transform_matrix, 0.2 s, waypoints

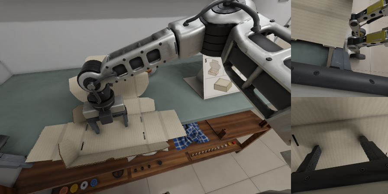R 371 45 15, 0 0 -100, 6 -100 0, 90. L 314 292 -5, -4 -69 -72, -100 6 0, 0. Base. Camera 120 -19 363, 73 -17 -67, -23 -97 0
right matrix: 0.998 0.058 0.001 0.371 0.058 -0.998 0.001 0.045 0.001 0.000 -1.000 0.015; gripper: 0.090
left matrix: -0.043 -0.998 -0.036 0.314 -0.722 0.055 -0.690 0.292 0.691 -0.004 -0.723 -0.005; gripper: 0.000
base: 0.000 0.000 0.000

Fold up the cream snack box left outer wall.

right matrix: 0.998 0.057 -0.003 0.371 0.057 -0.998 0.003 0.046 -0.003 -0.003 -1.000 0.006; gripper: 0.091
left matrix: -0.047 -0.998 -0.030 0.315 -0.767 0.055 -0.639 0.271 0.639 -0.007 -0.769 0.021
